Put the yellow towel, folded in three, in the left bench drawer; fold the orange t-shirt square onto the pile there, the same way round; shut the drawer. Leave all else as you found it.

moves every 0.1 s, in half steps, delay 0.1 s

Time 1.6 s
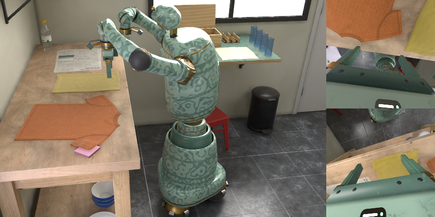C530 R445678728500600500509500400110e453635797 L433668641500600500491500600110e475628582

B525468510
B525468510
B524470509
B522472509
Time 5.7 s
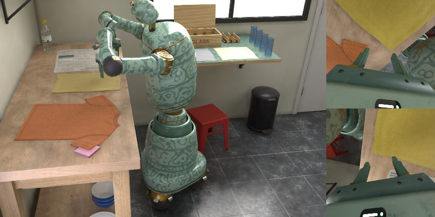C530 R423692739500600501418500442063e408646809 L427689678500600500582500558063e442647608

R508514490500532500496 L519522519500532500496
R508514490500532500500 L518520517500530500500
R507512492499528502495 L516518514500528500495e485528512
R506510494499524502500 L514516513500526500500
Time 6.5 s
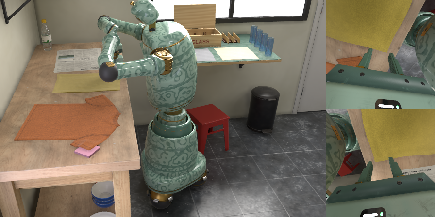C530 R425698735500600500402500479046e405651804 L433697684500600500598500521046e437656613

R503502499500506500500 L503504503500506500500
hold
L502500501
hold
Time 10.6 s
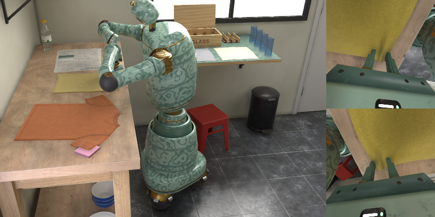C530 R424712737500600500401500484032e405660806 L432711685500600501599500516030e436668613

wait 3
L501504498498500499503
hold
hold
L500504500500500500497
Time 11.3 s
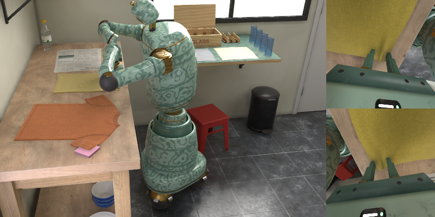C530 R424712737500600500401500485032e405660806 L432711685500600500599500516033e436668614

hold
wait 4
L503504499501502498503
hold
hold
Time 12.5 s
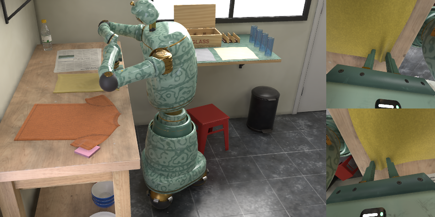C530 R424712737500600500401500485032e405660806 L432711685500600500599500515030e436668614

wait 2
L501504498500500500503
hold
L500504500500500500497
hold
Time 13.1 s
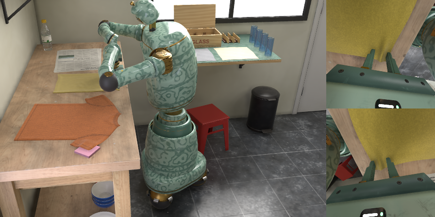C530 R424711737500600500401500485032e405660806 L432711685500600500599500516033e436668614

hold
hold
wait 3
L501504498500500500503
hold
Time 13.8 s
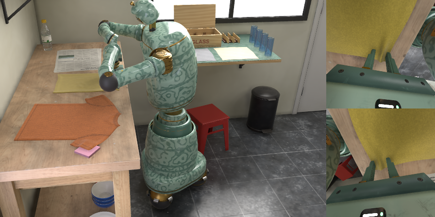C530 R424711737500600500401500485032e405660806 L432711685500600500599500516031e436668614

L501504498500500500497
hold
hold
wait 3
L500504500498500499503
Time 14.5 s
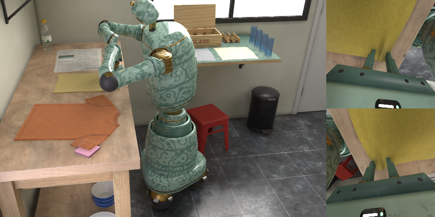C530 R424711737500600500401500485032e405660806 L432711685500600501599500516030e436668613

hold
hold
L501504498500500500497
hold
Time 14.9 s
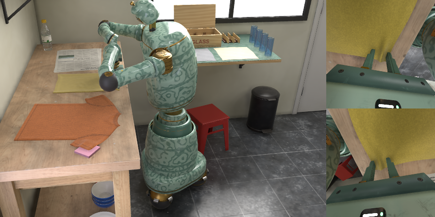C530 R424711737500600500401500485032e405660806 L432711685500600500599500516033e436668614

hold
hold
R500504500500500500494 L501504498501500498497
hold
hold
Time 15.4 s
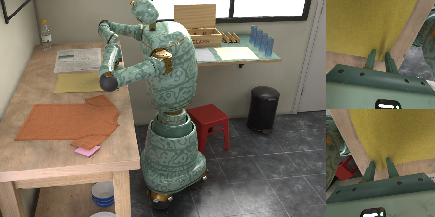C530 R424711737500600500401500485026e405660806 L432711685500600501599500516027e436668613

hold
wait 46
R502504501502500501495 L501504498498500499494
hold
hold
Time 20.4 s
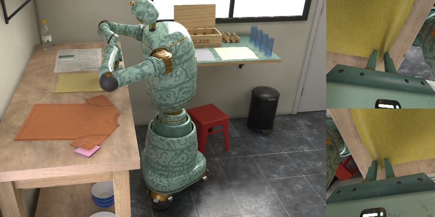C530 R424711737500600500401500485022e405660806 L432711685500600500599500516021e436668613

hold
R500504500501500498495 L500504500500500500495
hold
R501504503500500500497
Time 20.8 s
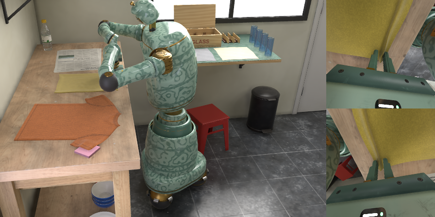C530 R424711737500600500401500485017e405660806 L432711685500600501599500516016e436668614

hold
hold
hold
R502504501501500498497 L501504498500500500495
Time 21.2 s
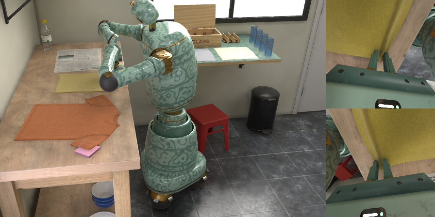C530 R424711737500600500401499485014e405660806 L432711685500600501599500516016e436668614

hold
L502504501498500499497
hold
R499504502502498501496 L500504500500500500497
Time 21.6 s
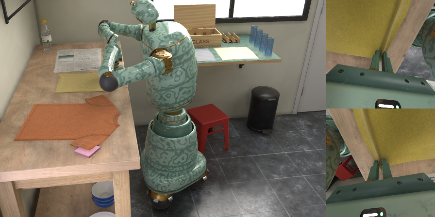C530 R424712737500600500401500485012e405660806 L432711685500600500599500516009e436668614

hold
R500504500500500500500 L501504498500500500503
hold
L500504500498500499497
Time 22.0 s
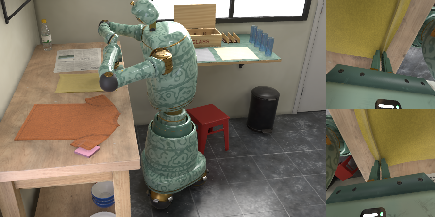C530 R424711737500600500401500484007e405659806 L433711685500600500599500516007e436668614

hold
L501504498500500500503
hold
hold
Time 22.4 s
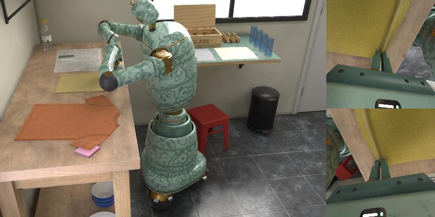C530 R424711737500600500401500484007e405660806 L433711685500600500599500516006e436668614

R500500500 L500500500
hold
hold
hold
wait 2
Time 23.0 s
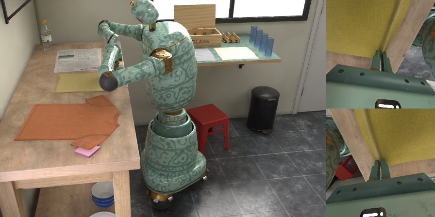C530 R424711737500600500401500484007e405659806 L432711685500600500599500516006e436668614

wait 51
R498498499 L498498499
R498494499 L496494499
R496488501 L494488498
R494482500 L494482498
R492478499500500500495 L492478499
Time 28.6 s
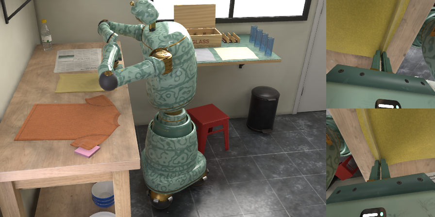C530 R423710737500600500401500484006e405659806 L432709685500600500599500516006e436667614

R490478499 L490478499
R488478498 L488478498
R488478498 L486478497
R486480497 L486480497
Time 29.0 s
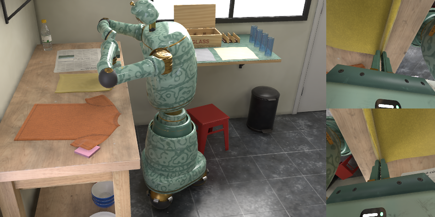C530 R421705736500600500401500484004e406656807 L429705684500600500599500516006e436663614

R484480499501500498500 L484480497501500498500
R480480497501500496500 L480480495499500496500
R478480497502500494500 L478480497500500494500
R476482496501500492500 L476482496501500492500
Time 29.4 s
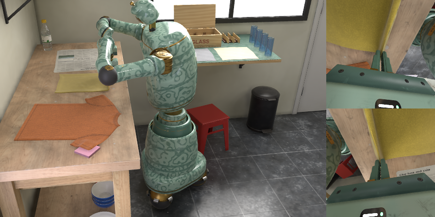C530 R417701736502600500401502484004e406653807 L425701684502600500599498516006e436660613

R476482496501500490500 L476482496501500492500
R474486495501500490500 L476486496501500490500
R476490496501500490500 L476492496503500491500
R475496498501500490500 L474498495503500491500
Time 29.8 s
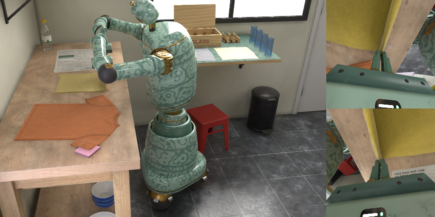C530 R412698735509600501402509484004e406651806 L420697683509600501598491516006e436658614

R475500498501500490500 L474500495501500490500e493510508
R474502495502500488500 L474502495499500489500
R474502495503500486500 L474504495502500488500
R474504495503500486500 L474504495503500486500
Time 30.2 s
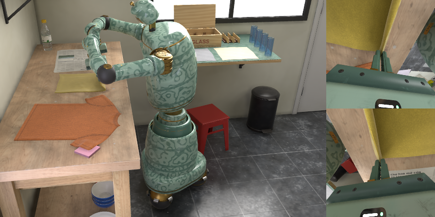C530 R406698734517599502403517484004e406651804 L414698682517599502597483516006e434659616

R476506496503500486500 L476504496503500486500
R478506497503500486500 L478506497502500488500
R480506497502500488500 L478508497501500490495
R480508497502500488500 L480508495501500490500
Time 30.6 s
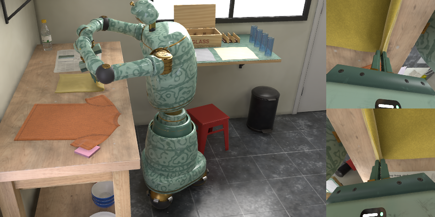C530 R401699733527596504405527485004e404651801 L409699681527596505595473515005e433660618

R482512498501500490500 L482510496501500490500
R482516496502500488500 L482514496502500488500
R482516496502500488500 L482518498502500488500
R484516499501500490500 L484518499501500490500
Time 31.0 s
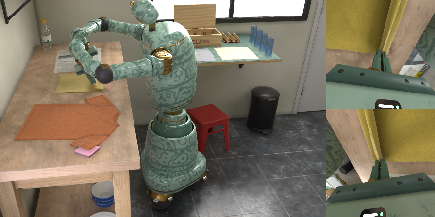C530 R397702732534594505407535485004e404652797 L405702681534594506593465514004e431661621

R485516499501500492500 L486516497501500492500
R492512499500500494500 L492512499500500494500
R496508499501500496500 L494508498e498494506
R498504499501500498500 Le499490502
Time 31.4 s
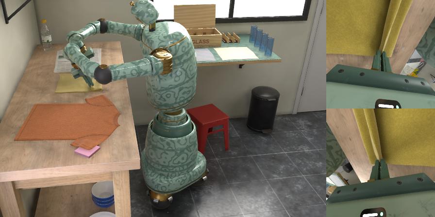C530 R394705732539592506409540486004e403654794 L402705680540592506590460514004e429663624

hold
hold
hold
hold
hold
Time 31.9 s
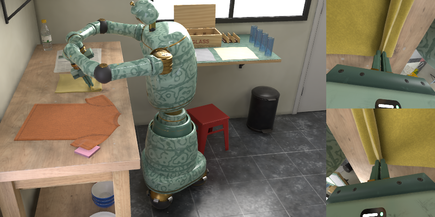C530 R394706732540592506410540486004e403654794 L402705680539592506591460514004e429662624

R502498501
hold
R504496501
hold
R502498501
hold
R500500500501500498510 L503498499501500498510
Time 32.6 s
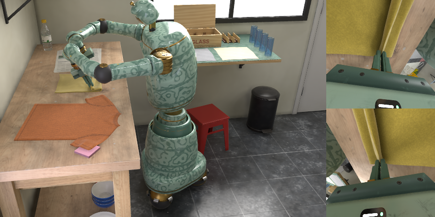C530 R394705732540592506410540486004e403654794 L402705680539592506591460514004e429662624

R500498500
R500496500500500500514 L500496500500500500518
R498494499 L497494501
R496494499500500500514 L496492501500500500514
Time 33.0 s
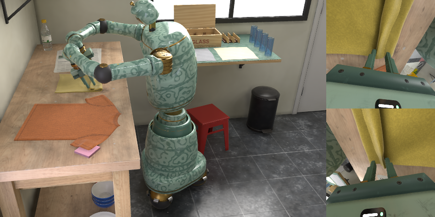C530 R393705732540591506410541486028e403654793 L402705680540591506590460514028e429662624

R496492499 L494492498
R492490499 L492490497
R490486499499500504500 L490486499499500504500
R484480497500500506500 L485480499498500506500
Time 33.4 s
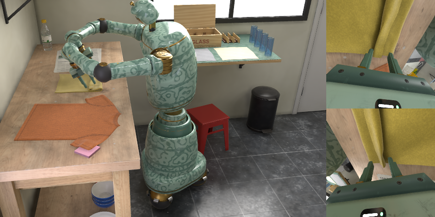C530 R392704732540591506410541486042e403652793 L400704680540591506590459514042e429660625

R480474497499500510500 L480474497499500510500
R476470496498500512500 L476470496498500512500
R473468497497500514500 L472468495497500514500
R474470495497500514500 L473468497497500514500
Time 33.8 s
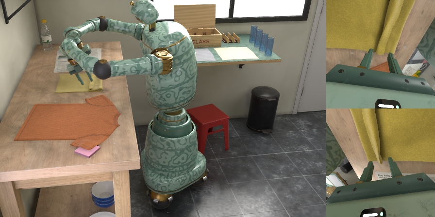C530 R388699731535594505407535485042e403649792 L396699679534594505593465515042e429657626

R476472496497500514500 L476470496498500512500
R480476497499500510500 L480476497499500510500
R486480497499500508500 L485482499499500508500
R492490499 L492488499500500506500
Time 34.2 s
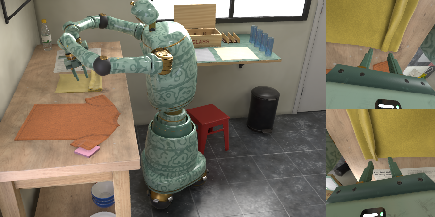C530 R383693730526596504405526485042e404644791 L391693678526596504595473515042e428653627

hold
R500498500
hold
hold
R507502498501500504500 L506502502499500502500
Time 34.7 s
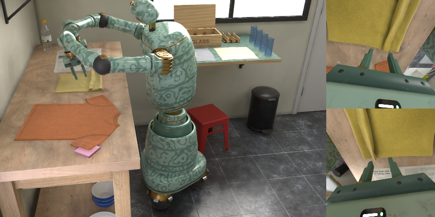C530 R381692730524597504404525485042e404643790 L390692678524597504596476515042e428652627

R511506498499500508500 L511506506498500506500
R520512496498500512500 L518514510498500512500
R525516494497500514500 L523518514499500515500
R530522491497500516500 L526522517498500518500
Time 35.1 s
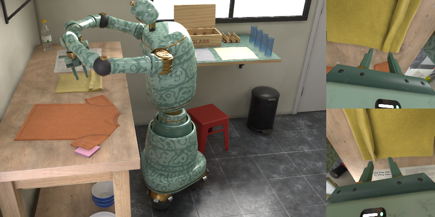C530 R383694729519598503403520484042e404644793 L391693679520598503597480515042e429654626

R532526492496500518500 L528524518496500518500
R532528494498500518500 L528526518496500518500
R530528493499500516500 L526528517497500516500e503530491
R523524493498500512500 L521526512500500513500
